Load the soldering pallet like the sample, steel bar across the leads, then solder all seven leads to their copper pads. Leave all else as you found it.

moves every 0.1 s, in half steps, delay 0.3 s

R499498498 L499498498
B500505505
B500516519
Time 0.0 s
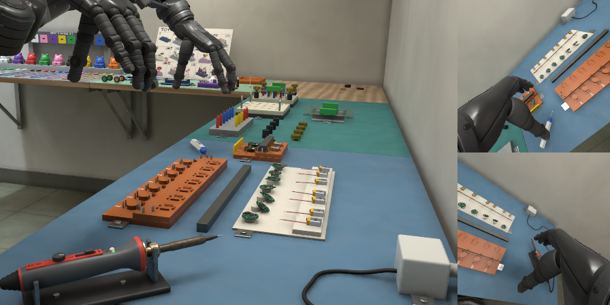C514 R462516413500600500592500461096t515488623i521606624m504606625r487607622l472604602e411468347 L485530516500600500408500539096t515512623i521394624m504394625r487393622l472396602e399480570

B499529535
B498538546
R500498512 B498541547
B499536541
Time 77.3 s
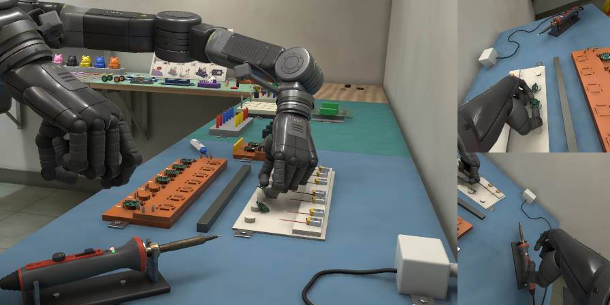C514 R464543376500600500597500478015t517526607i518568608m506543574r490540566l478539560e381493328 L515565447471596506485490598009t518471607i518437607m507456567r490459559l478460554e472504520

L383496513495512482500e480466566
L383500513494512481500e478464556
L388510512494512481500e481466540
L401520512494510485500e487470521
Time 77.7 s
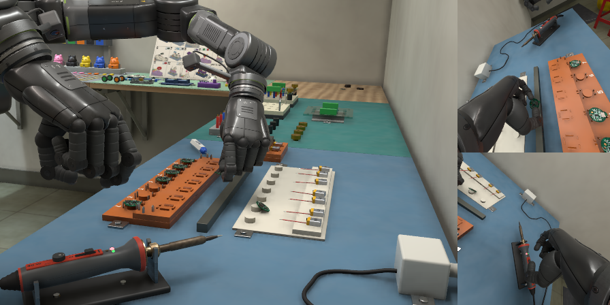C514 R463543376500600500597500478015t517526607i518568608m506543574r490540566l478539560e381493328 L497561449484599505490494599009t518471607i518437607m507456566r490458558l478459553e469494537

L423524509494508490500e492482511
L457516506
hold
hold
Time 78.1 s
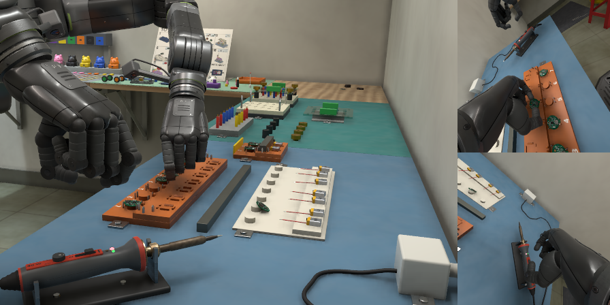C514 R463543376500600500597500478015t517526607i518568608m506543574r490540566l478539560e381493328 L475563451498600501497499600009t518471607i518437607m507456566r490458558l478459553e465487546

hold
hold
hold
hold
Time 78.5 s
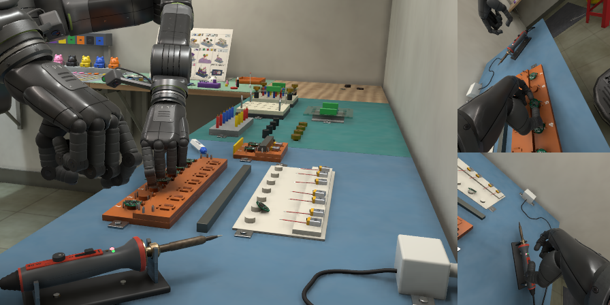C514 R464543376500600500597500478015t517526607i518568608m506543574r490540566l478539560e381493328 L470565451500600500499500600009t518471607i518437607m507456566r490458558l478459553e465486547

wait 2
L497496499512512498500
L497496499523522496500
L496496497520518495500
hold
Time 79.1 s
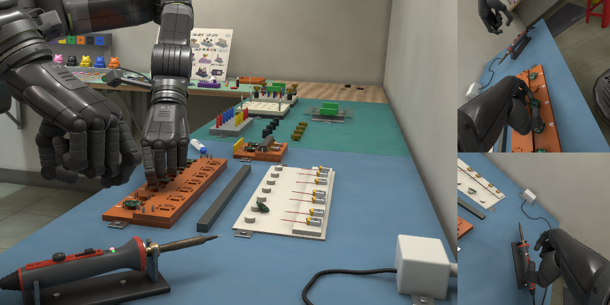C514 R464543376500600500597500478015t517526607i518568608m506543574r490540566l478539560e381493328 L470565451500600500499500600009t518471607i518437607m507456566r490458558l478459553e465486547

L498504501
L499508503
L499510503
L499508503
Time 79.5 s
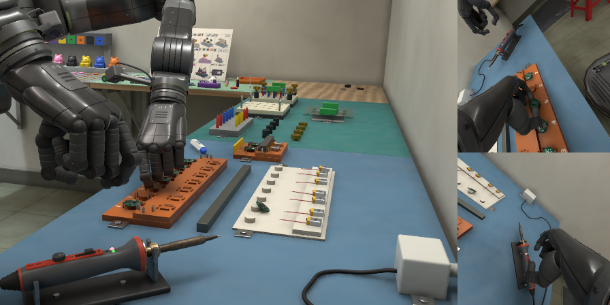C514 R464543376500600500597500478015t517526607i518568608m506543574r490540566l478539560e381493328 L470565451502599511509488599009t518471607i518437607m507456566r490458558l478459553e467484541

hold
Lt499497498i500503500
hold
hold
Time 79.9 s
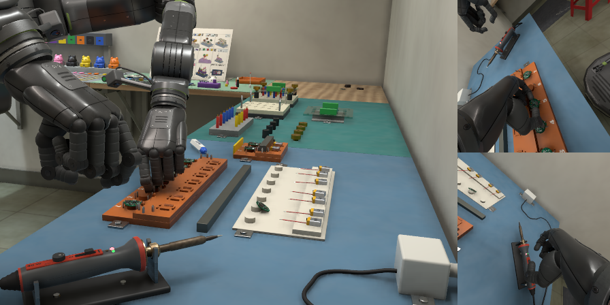C514 R464543376500600500597500478015t517526607i518568608m506543574r490540566l478539560e381493328 L470567451502599511509489599009t518471607i518438607m507456566r490458558l478459553e467485541

Lt500499499i501502499
Lt501500500i500500499
Lt500501500i500499499
Lt500502500i500498500
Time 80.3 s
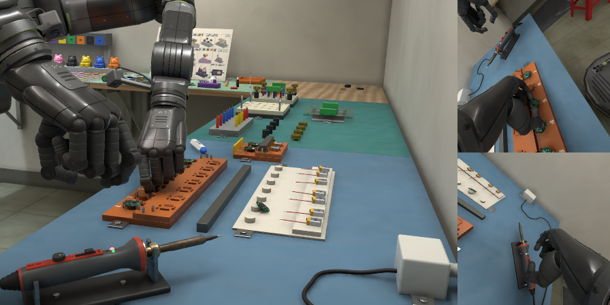C514 R464543376500600500597500478015t517526607i518568608m506543574r490540566l478539560e381493328 L470567451502599511509489599009t518471607i518437608m507456566r490458558l478459553e467485541

Lt499503500i499497500
Lt499503500
Li499496501
Lt500501500
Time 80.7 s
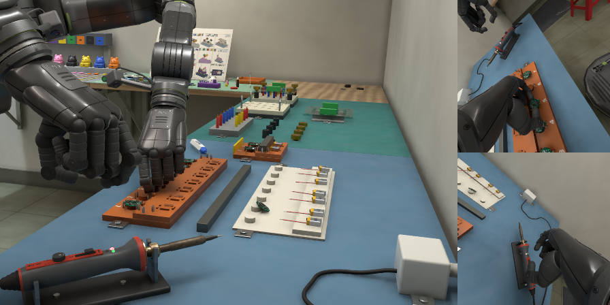C514 R464543376500600500597500478015t517526607i518568608m506543574r490540566l478539560e381493328 L470567451502599511509489599011t518472607i518436607m507456566r490458558l478459553e467486541

L500494500i499496501
L500488500
L513478495501498502500t500502500i499493501m500501502r500500502l500500502
L537466488502494508500i500496500m500501505r500502503
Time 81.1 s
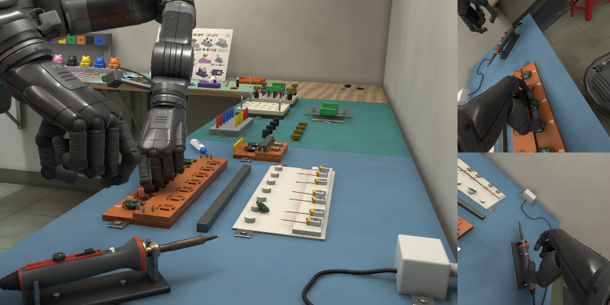C514 R463543376500600500597500478015t517526607i518568608m506543574r490540566l478539560e381493328 L470567451502599511509489599014t517475607i518435607m507456566r490458558l478459553e467486541

L566466479502490515500i500499500m500500506r501502504
L589476471502486520500m500500505r501502503l500500502e516526459
L602488466502484520500m500500503r500500502e520534441
L607496463502482520500m499500502r500500502e519540427
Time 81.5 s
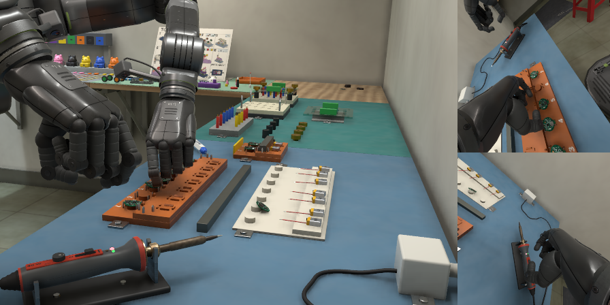C514 R463543376500600500597500478015t517526607i518568608m506543574r490540566l478539560e381493328 L475562450499599512507488599019t517477607i517429608m507457569r490460561l478459555e467485540

L602504466502482520500r500499503l501501503e515544420
L598508470500482521500m500500501r500500502e512546411
L588512473499484519500
L573516480499488514500r500500501
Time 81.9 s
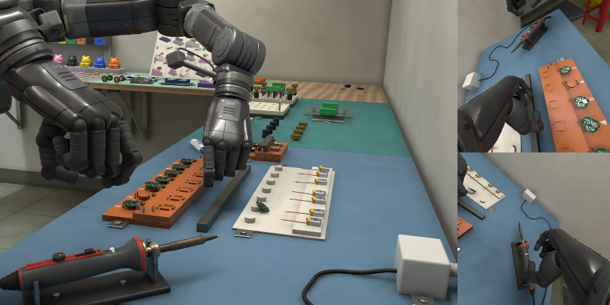C514 R464543376500600500597500478015t517526607i518568608m506543574r490540566l478539560e381493328 L495561442482598512498487599019t517477607i517430608m506456574r490460564l478460557e470492530

L556520485499490510500
L546520488499490507500
L528514493500494504500
hold
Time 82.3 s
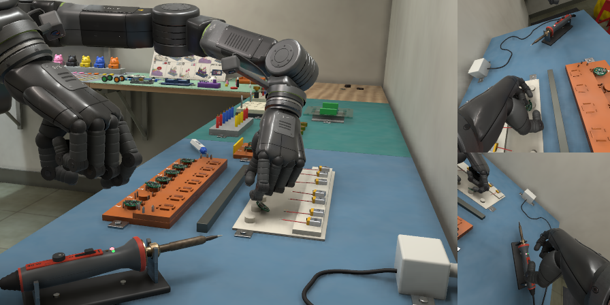C514 R464543376500600500597500478015t517526607i518568608m506543574r490540566l478539560e381493328 L511564437469594510490486599019t517477607i517430608m506456574r490460566l479461559e472502511

hold
hold
hold
hold
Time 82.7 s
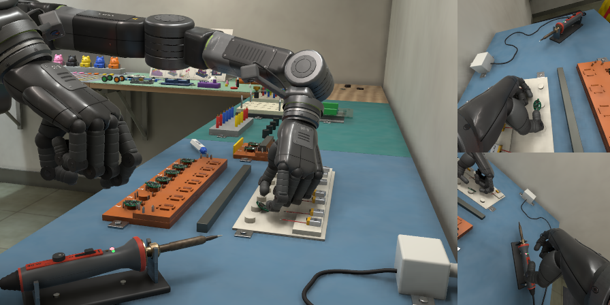C514 R464543376500600500597500478015t517526607i518568608m506543574r490540566l478539560e381493328 L516567435465593509487486598019t517477607i517430608m506456574r490460566l479461559e470507499

hold
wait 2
L497508502495498498500
L491518500491496496500
L490520503493496495500
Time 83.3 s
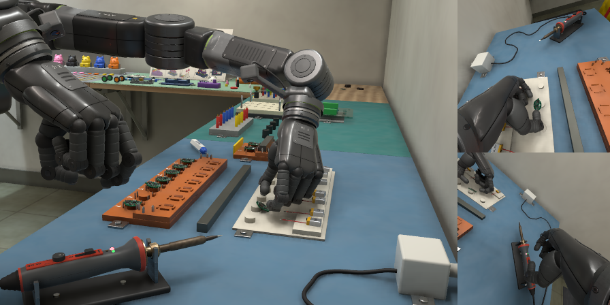C514 R464543376500600500597500478015t517526607i518568608m506543574r490540566l478539560e381493328 L516566435466593509487486598019t517477607i517430608m506456574r490460566l479461559e470507499

L493510504t500497499i500503500
Lt500495499i500505500
hold
L498500501t500497500i501505500
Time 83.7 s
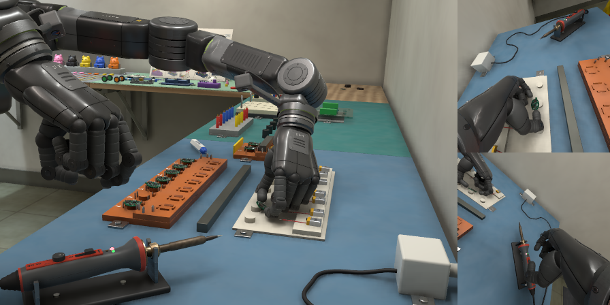C514 R464543376500600500597500478015t517526607i518568608m506543574r490540566l478539560e381493328 L515570435468595504485490598018t517477607i517430608m506456574r490460566l479461559e471508505

Li501505500
Lt500502500i500500501
Lt500500499i500501499m500500499r500500499
Lt500498499i500502499m500500497r500500497l500500497
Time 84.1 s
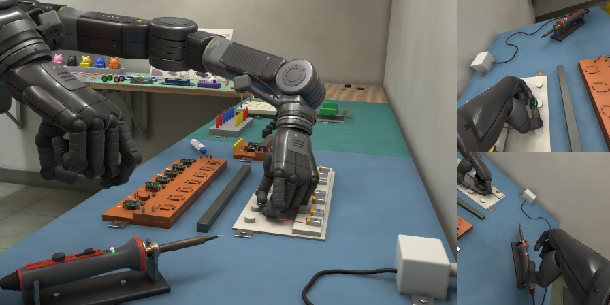C514 R463543376500600500597500478015t517526607i518568608m506543574r490540566l478539560e381493328 L515570435468595504485491598011t517472606i518435608m506456574r490460566l479461559e471509505

Lt500496499i500503499
L499492503m500500497r500500497
L501488502i500503500m500500497r500500497l500499498
L501482502m500500497r500500497l500499498
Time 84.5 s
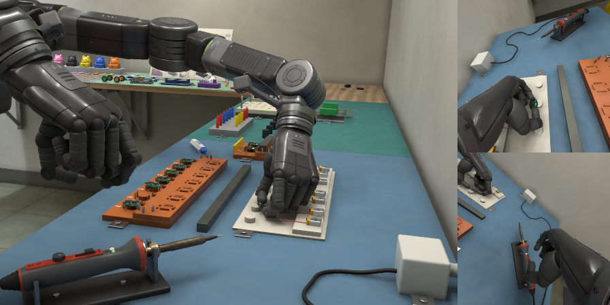C514 R464543376500600500597500478015t517526607i518568608m506543574r490540566l478539560e381493328 L515570435468595504485491598011t517472606i518437607m506456572r490460564l479460557e471509505

L498482501499500498500t500498500i500503500m500500497r500499498l500499498
L493482504498500488500t500497501i500503501m500500505r500500505l500501505e506474536
L493486504498500485500t500496501i500504501
L493492504t500496501i500504501
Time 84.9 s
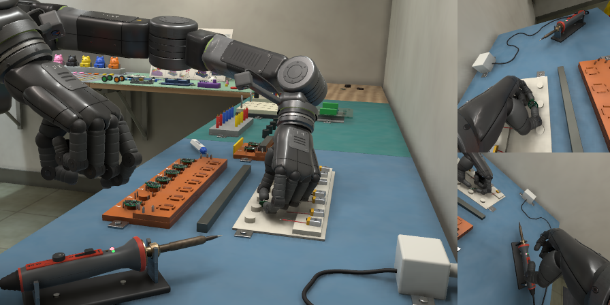C514 R464543376500600500597500478015t517526607i518568608m506543574r490540566l478539560e381493328 L516568435468595504485490598006t517469605i518440607m507456568r491460561l478460555e471508505

Lt500496500i501505500
Li501505499
Lt500497500
L499496503t500503500i499492500
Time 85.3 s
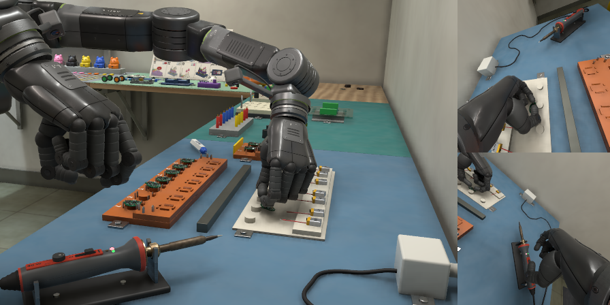C514 R463543376500600500597500478015t517526607i518568608m506543574r490540566l478539560e381493328 L515566435475597503484492598000t517465606i519444608m507457573r491460566l478461560e472504511

L499494503t500510500i498486500
L498490501t500513500i498484500
L497486502
L497484502i499495500
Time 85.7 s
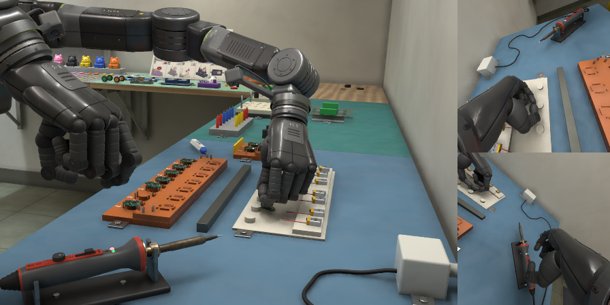C514 R464543376500600500597500478015t517526607i518568608m506543574r490540566l478539560e381493327 L515566435474597504484492598000t517464606i519443608m507456574r491460566l478461560e472504511

L499488503
hold
hold
hold
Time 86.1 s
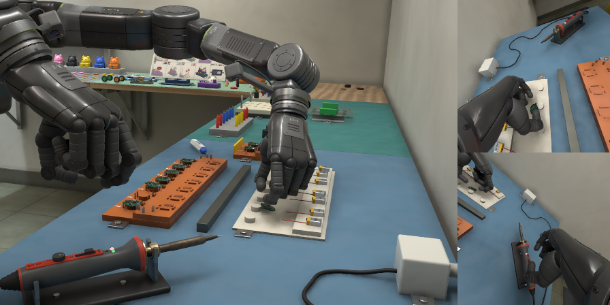C514 R464543376500600500597500478015t517526607i518568608m506543574r490540566l478539560e381493328 L515564435474597504484492598017t517475606i517430608m507456574r491460566l478461560e472503511

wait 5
L505482504498506497500
L513472507497512495500
L514496508496514493500
L507534508497512495500
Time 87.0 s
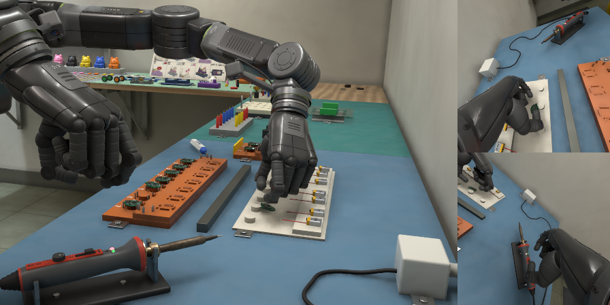C514 R464543376500600500597500478015t517526607i518568608m506543574r490540566l478539560e381493328 L515564435475597504484492598017t517476606i517430608m507456574r491460566l478461560e472503511

L501536506498508497500
hold
L499498503
hold
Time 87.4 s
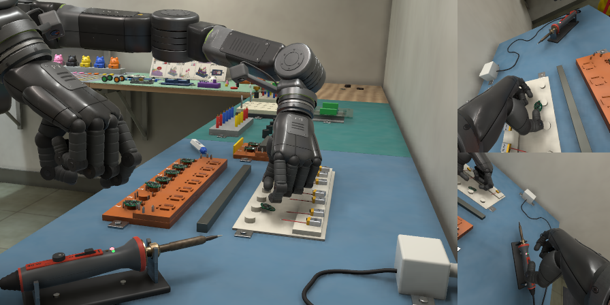C514 R463543376500600500597500478015t517526607i518568608m506543574r490540566l478539560e381493328 L518566436479598503493495600017t517476606i517430608m507456574r491460566l478461560e472505509

hold
hold
hold
hold
hold
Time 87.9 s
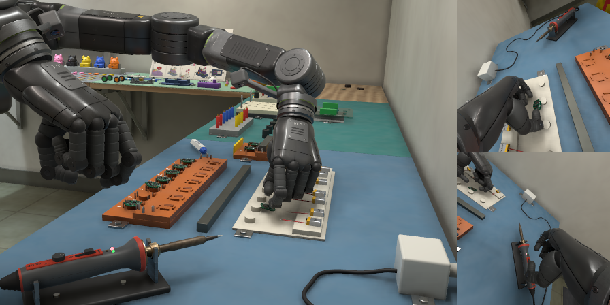C514 R464543376500600500597500478015t517526607i518568608m506543574r490540566l478539560e381493328 L518567436479598503494495600017t517476606i517430608m507456574r491460566l478461560e472506509

L497508502497502499500
L495516503495502498500
L495518503
L497510502
hold
L497500502
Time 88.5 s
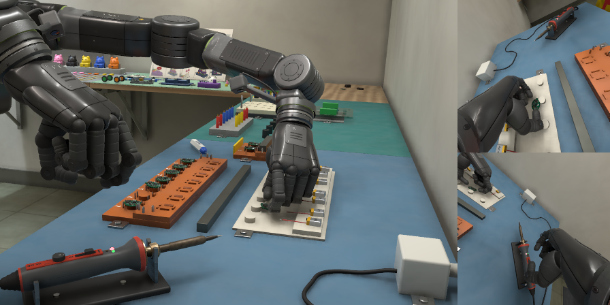C514 R464543376500600500597500478015t517526607i518568608m506543574r490540566l478539560e381493328 L517569436480598502494497600017t517476606i517430608m507456574r491460566l478461560e472508509

Lt499501500
Lt500495500i500505500
Li501505500
Li501505500
Li501505500
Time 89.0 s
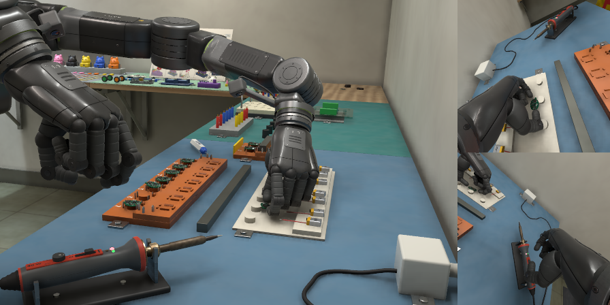C514 R464543376500600500597500478015t517526607i518568608m506543574r490540566l478539560e381493328 L517570436480598502494497600017t517476606i517430608m507456574r491460566l478461560e471508510

Li501505500
Lt501502500i500501500
Lt501499499i500502499m500500499r500499499l501500499
Lt500498499i500502498m500500497r500500497l501500497
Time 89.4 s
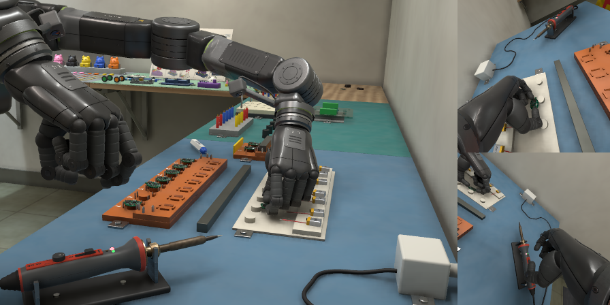C514 R464543376500600500597500478015t517526607i518568608m506543574r490540566l478539560e381493328 L517570436480598502494497600010t517472607i518436608m507456574r491460566l478461560e471508510

L499496503t500496499i500504499
L499492503m500500497r500500497l500500497
L501486502m500500497r499500497l500500498
L501484502i501505498m500500497l500500498
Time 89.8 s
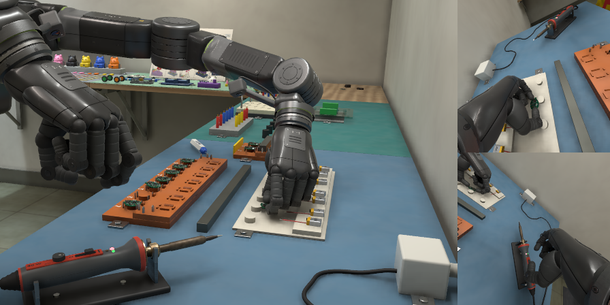C514 R464543376500600500597500478015t517526607i518568608m506543574r490540566l478539560e381493328 L517570436480598502494497600010t517472606i518437608m507456572r491460564l479461558e472508510

L494482501499500494500m500500497r500500497l500499498e502480512
L482478501500500484500
L471484502499498473500m500499498r500499498l500499498
L468500500498498471500
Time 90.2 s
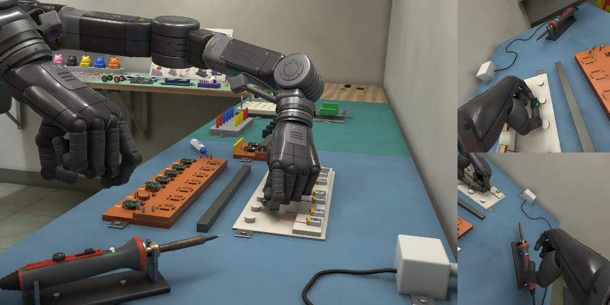C514 R464543376500600500597500478015t517526607i518568608m506543574r490540566l478539560e381493328 L518568436480598501494497600009t517471607i518437608m507456568r490460561l479460555e472508510

L472508500496498477500
L486506499r500498499
hold
hold
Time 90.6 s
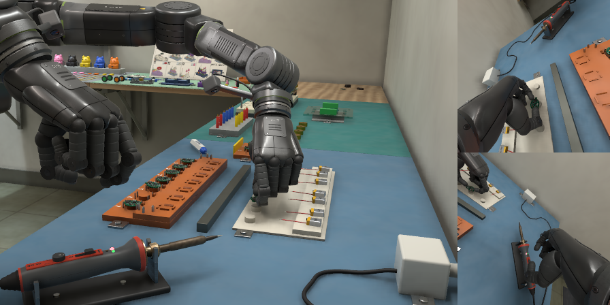C514 R463543376500600500597500478015t517526607i518568608m506543574r490540566l478539560e381493328 L513567436497600501493499600010t517471607i518437609m507455566r490459559l478459553e472501520

hold
hold
hold
hold
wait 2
